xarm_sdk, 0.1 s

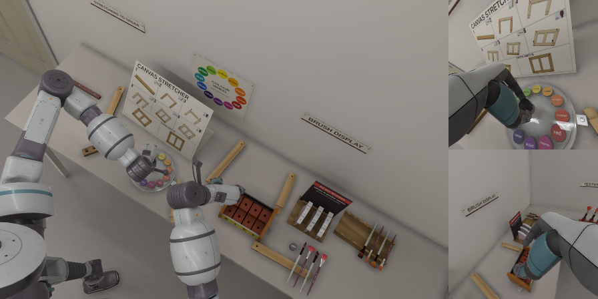R 706 134 443, 31 48 -82, 82 -57 -2, 30, tips 21 23 153, 21 93 155, 9 54 93. L 461 423 98, 0 0 -100, -26 -97 0, 15, tips 22 -32 153, 23 -79 154, 9 -56 79. Base. Camera 451 -248 1682, 20 38 -90, 96 -27 10
right.set_servo_cartesian([706.3, 133.6, 443.1, -178.6, -34.9, 54.5])
right.set_gripper_position(217)
right.move_thumb(21.2, 23.1, 153.5)
right.move_index(21.4, 93.4, 155.0)
right.move_middle(8.8, 54.5, 93.0)
left.set_servo_cartesian([460.8, 423.2, 98.3, -179.9, 0.3, -15.0])
left.set_gripper_position(106)
left.move_thumb(21.7, -32.3, 152.9)
left.move_index(23.3, -79.1, 154.5)
left.move_middle(8.9, -56.0, 78.6)
base.move(0.0, 0.0, 0.0)

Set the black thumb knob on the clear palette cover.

right.set_servo_cartesian([706.2, 133.5, 443.2, -178.6, -34.9, 54.6])
right.move_thumb(21.4, 22.8, 153.5)
right.move_index(21.3, 92.7, 154.6)
right.move_middle(8.0, 53.8, 92.6)
left.set_servo_cartesian([459.9, 423.7, 97.3, -179.9, 0.3, -15.0])
left.set_gripper_position(4)
left.move_thumb(24.8, -52.5, 147.8)
left.move_index(26.3, -60.3, 148.0)
left.move_middle(8.9, -56.1, 78.6)
